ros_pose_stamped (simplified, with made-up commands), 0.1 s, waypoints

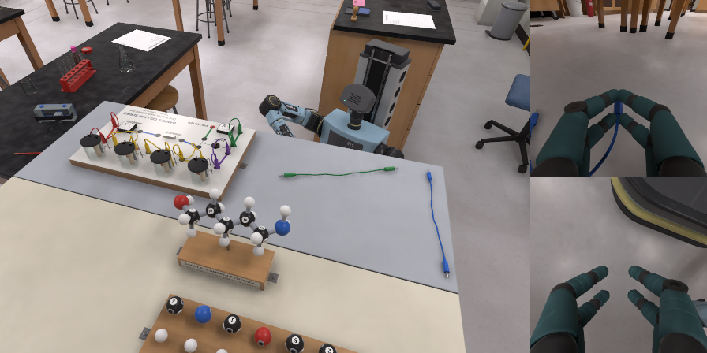R 331 -125 287, -5 -1 -100, -34 94 1, 25, tips 19 -20 131, 19 20 131, -19 20 131, -19 -21 131. L 492 161 109, 80 -49 -36, -52 -86 1, 0, tips 19 5 131, 19 -6 131, -19 -10 131, -19 7 131. Base. Camera 1398 554 1585, -54 -46 -70, -66 75 2
right_pose: {position: {x: 0.3305, y: -0.1248, z: 0.2866}, orientation: {x: 0.174, y: -0.984, z: 0.002, w: 0.028}}
right_gripper: {position: 0.0246}
right_thumb: {thumb_x: 0.0186, thumb_y: -0.0204, thumb_z: 0.1313}
right_index: {index_x: 0.0186, index_y: 0.0204, index_z: 0.1313}
right_middle: {middle_x: -0.0186, middle_y: 0.0204, middle_z: 0.1314}
right_ring: {ring_x: -0.0186, ring_y: -0.0206, ring_z: 0.1310}
left_pose: {position: {x: 0.4918, y: 0.1612, z: 0.1089}, orientation: {x: 0.794, y: -0.219, z: 0.545, w: 0.155}}
left_gripper: {position: 0.0000}
left_thumb: {thumb_x: 0.0186, thumb_y: 0.0048, thumb_z: 0.1307}
left_index: {index_x: 0.0186, index_y: -0.0058, index_z: 0.1310}
left_middle: {middle_x: -0.0186, middle_y: -0.0095, middle_z: 0.1312}
left_ring: {ring_x: -0.0186, ring_y: 0.0073, ring_z: 0.1307}
base: {forward: 0.0000, left: 0.0000, turn_left: 0.000}

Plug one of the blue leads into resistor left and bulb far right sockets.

right_pose: {position: {x: 0.3313, y: -0.1247, z: 0.2868}, orientation: {x: 0.174, y: -0.984, z: 0.002, w: 0.028}}
right_gripper: {position: 0.0251}
right_thumb: {thumb_x: 0.0186, thumb_y: -0.0213, thumb_z: 0.1313}
right_index: {index_x: 0.0186, index_y: 0.0203, index_z: 0.1314}
right_middle: {middle_x: -0.0186, middle_y: 0.0216, middle_z: 0.1312}
right_ring: {ring_x: -0.0186, ring_y: -0.0213, ring_z: 0.1311}
left_pose: {position: {x: 0.4818, y: 0.1480, z: 0.1807}, orientation: {x: 0.801, y: -0.236, z: 0.527, w: 0.155}}
left_thumb: {thumb_x: 0.0186, thumb_y: -0.0065, thumb_z: 0.1253}
left_index: {index_x: 0.0186, index_y: 0.0136, index_z: 0.1206}
left_middle: {middle_x: -0.0186, middle_y: 0.0100, middle_z: 0.1212}
left_ring: {ring_x: -0.0186, ring_y: -0.0114, ring_z: 0.1206}
base: {forward: -0.0001, left: 0.0002, turn_left: 0.000}
